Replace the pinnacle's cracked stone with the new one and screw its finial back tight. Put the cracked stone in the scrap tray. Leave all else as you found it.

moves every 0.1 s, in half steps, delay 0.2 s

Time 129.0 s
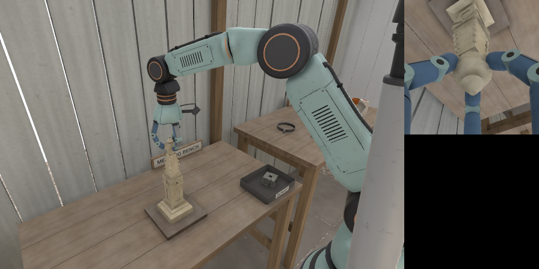C528 R471601420500600500452500412033t500477646i522512646m479514646e542521374

R499498502500612500500
R499498502500612500500
R498498501502610499500
R498498501502612499500
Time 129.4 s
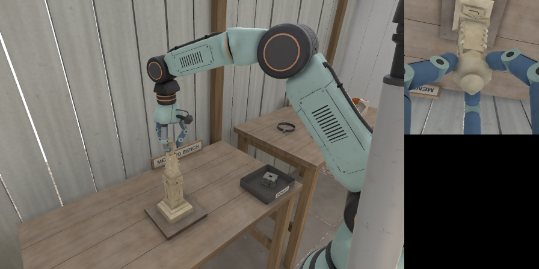C528 R471601420500600500403500477033t500476646i522512646m479513646e542521374

R499498502501610498500
R499500502500610500500i469485480m529480480
R499498502502610501500
R499498502501610498500
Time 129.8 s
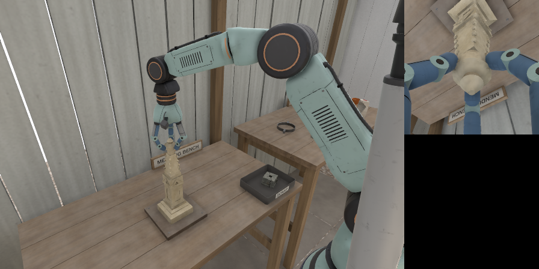C528 R471601420501600500418500557033t500476646i522512646m479513646e541521374

R499498502501610498500
R501498502501608498500
R501498502502612501500
R501498502502612501500
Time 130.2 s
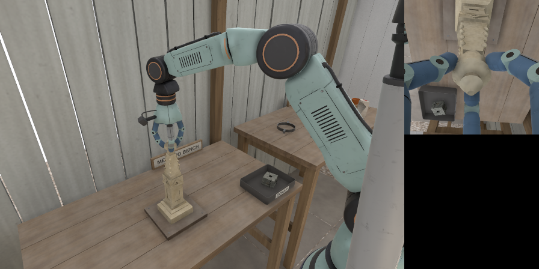C528 R471602420501600500486500599033t500476646i521512645m478513646e541521374

R501498502501610498500
R501498502501610498500
R501498502502610499500
R502498501502610499500
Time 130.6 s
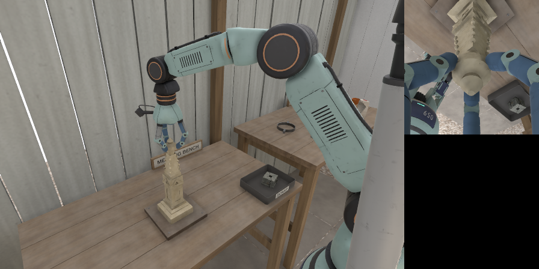C528 R471602420500600500564500577033t500476646i521512645m478513646e541521374

R502498501502610499500
R502498501501610498500
R500498500500586500500
R500498500500540500500i471484481m529480480
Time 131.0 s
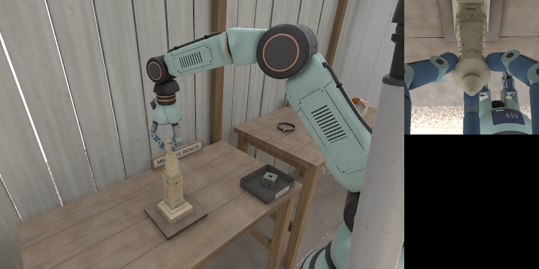C528 R471602420500600500600500504033t500476646i521512645m478513646e541521374

Rt500523488i473485484m527481482
R500498500501502498500t500519492i479488489m521484488
hold
hold
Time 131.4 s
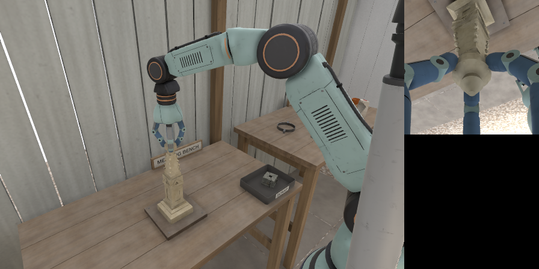C528 R471602420500600500594500466033t500476646i521512645m478513646e542521374

R500500500500498500500t500510496i489494495m511492495
Rt500500499i499500500m501500500
Rt500498500i502501500m499501500
R500500500500492500500t500496500i503502500m497502500
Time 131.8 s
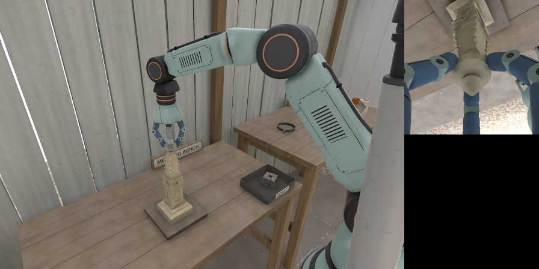C528 R471602420500600500594500466034t500476646i521513646m477513646e541521374

R500500500500452500500t500496500i503502500m497502500
R500500500500412500500
R500500500498394501500t500498500i502501500
R500500500498388501500t500498500
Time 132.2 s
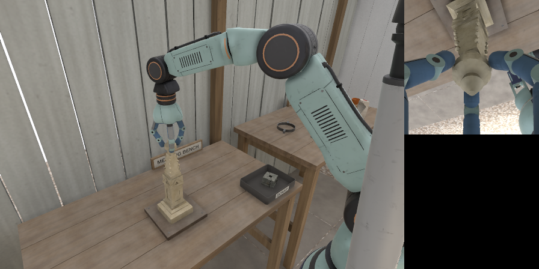C528 R471602420500600500598500480041t500472646i524515646m474515647e541521374

R500500500499388502500i502500500
R500500500499392502500
R500500500500390500500
R500500500498390499500m499500500
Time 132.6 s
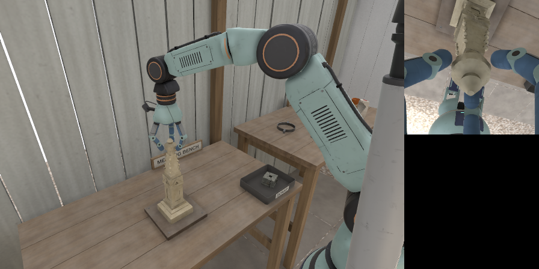C528 R471602420500600500581500558046t500469646i526516646m473516647e541521374

R500500500498390499500
R500500500499390502500
R500500500499388502500
R502500501498392499500
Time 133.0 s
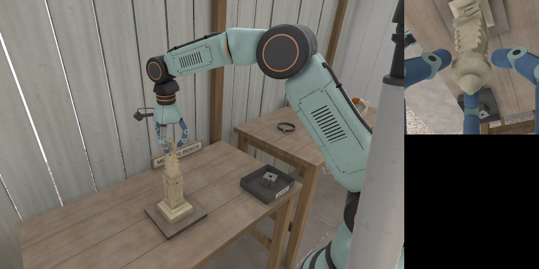C528 R471602420501600500512500599047t500469646i527515646m473516647e541521374

R500500500498392499500
R500500500498390501500
R500500500499390502500
R500500500500390500500
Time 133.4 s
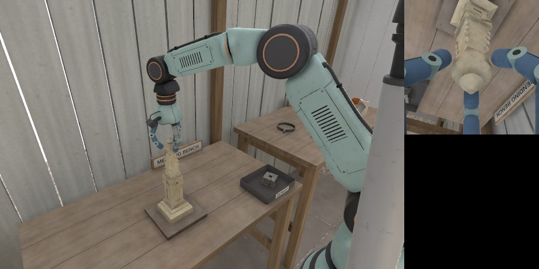C528 R471602420501600500434500575047t500469646i527515646m472516647e541521374

R500500500500390500500
R500500500498392499500
R500500500498390499500
R500500500498388501500
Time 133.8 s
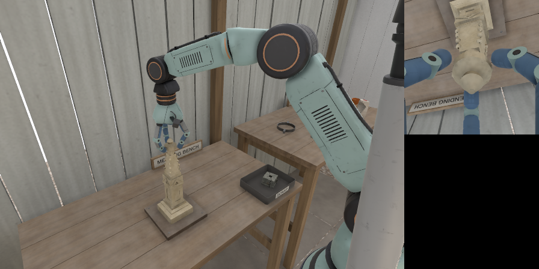C528 R471602420500600501400500492047t500469646i527515646m472516647e541521374

R500500500499390502500
R500500500499390502500
R500500500500392500500
R500500500500392500500
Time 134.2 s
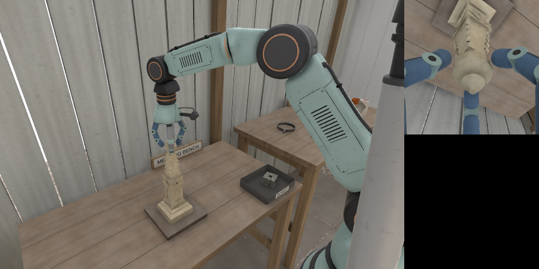C528 R471602421500600500432500427047t500469646i527515646m472516647e542521374

R500500500498390501500
R500500500498390501500
R500500500500390500500
R500500500500398500500
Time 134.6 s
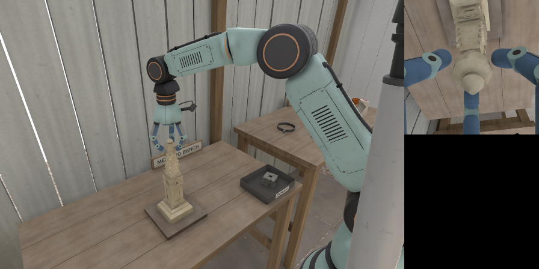C528 R471602420500600500508500400047t500469646i527515646m472516647e541521374

R500500500499436502500
hold
R500498500500498500500
hold
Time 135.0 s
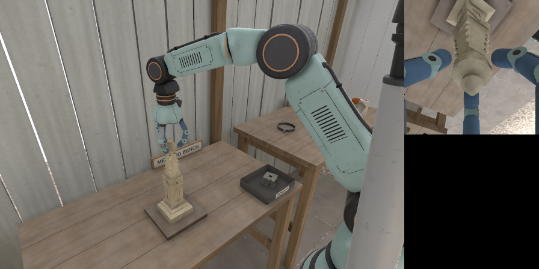C528 R471602420500600500570500428047t500469646i527515646m472516647e541521374

hold
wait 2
Rt500504501i496498501m505498500
hold
Rt500505500i496498500m505497500
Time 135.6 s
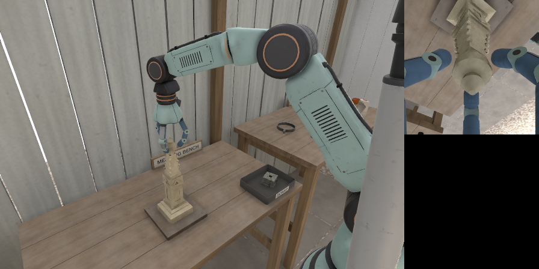C528 R471601420500600500570500429047t500469646i527515646m472516647e541521374

Rt500506500i495497500m505497500
Rt500506500i495497500m501500500
Rt500505498i494497498m507496497
Rt500514494i482490491m519489491
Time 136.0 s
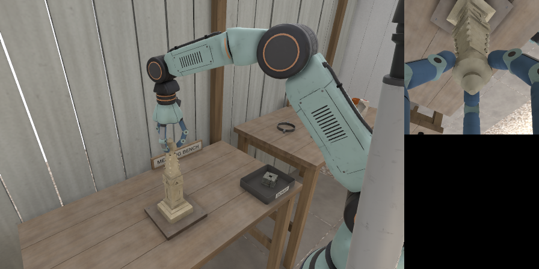C528 R471601420500600500570500429037t500474647i523513647m477514647e541521374

Rt500520490i476486485m526485485
R500500500500524500500t500519491
R500500500500568500500i477487487m524486486
R500500500501600498500
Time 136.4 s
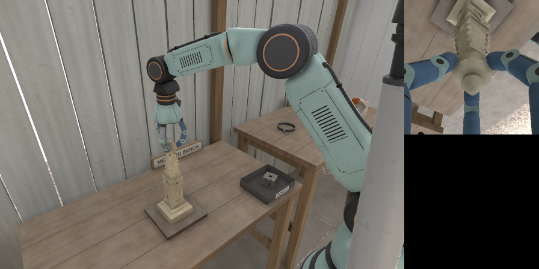C528 R471602420500600500565500424033t500476646i522512646m478513646e541521374

R500500500501610498500t500519491i475487486m525484486
R500500500502610499500t500522489i472485483m528483483
R500500500502610499500t500524487i469484480m530481480
R500500500500610500500t500525487i468483479m531480479
